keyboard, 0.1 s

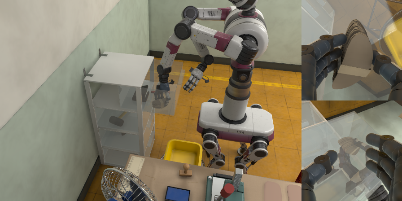R 224 1080 1460, -59 64 -49, 5 -58 -82, 42, tips 0 -30 145, 23 29 147, 0 29 147, -23 29 147. L 62 1151 1414, -3 98 -17, 61 -12 -78, 37, tips 0 34 145, 23 -16 146, 0 -22 147, -23 -28 147. Camera 1882, -1 63 78, 100 2 0

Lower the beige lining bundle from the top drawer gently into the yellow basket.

L> d1 r17 w4 i1 q2 l1 x15
